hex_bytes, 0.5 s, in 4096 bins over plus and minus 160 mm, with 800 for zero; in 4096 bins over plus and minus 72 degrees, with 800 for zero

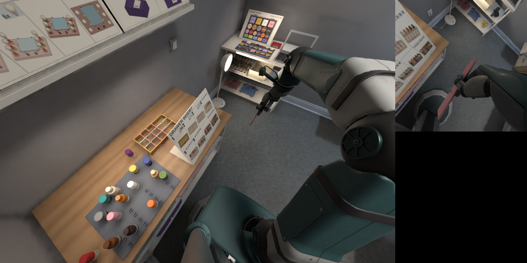R 280 462 378, -39 78 -48, 51 62 60, 0, tips 40 72 99, 20 43 118, 5 40 64. Base. Head 35 58. Camera 850, 0 85 53, 100 0 0

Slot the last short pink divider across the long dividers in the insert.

8028027FD800800800FFF800800800800800800800800800D037FF7FE800800
